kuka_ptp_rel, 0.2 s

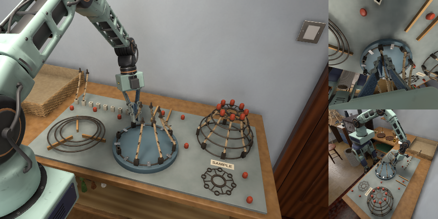R joints -5 61 -9 75 -6 58 138, 564 -71 103, -23 -23 -94, 71 -70 0, 7. Torso joints 423. Base. Camera -164 -320 686, 81 15 -57, 23 -97 8

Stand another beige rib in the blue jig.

PTP_REL {A1 -0.03, A2 0.55, A3 0.01, A4 -0.41, A5 0.07, A6 -0.07, A7 0.07}
GRIP(0.0)
